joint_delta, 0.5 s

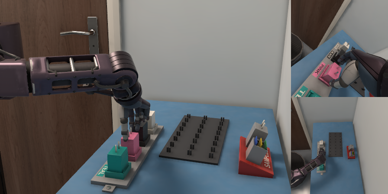R joints 93 58 -94 83 123 -70 -61, 510 -230 77, -2 0 -100, 18 98 -1, 55, tips 13 5 104, 20 73 105, 5 73 105, -8 34 53, -19 34 48. Torso joints 502. Base. Camera 624 -983 400, -9 95 -29, 100 9 -2

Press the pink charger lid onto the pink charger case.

R586491492484527436533499t500500500i500500500m500500500r500499502l501499502 T499 B500500500
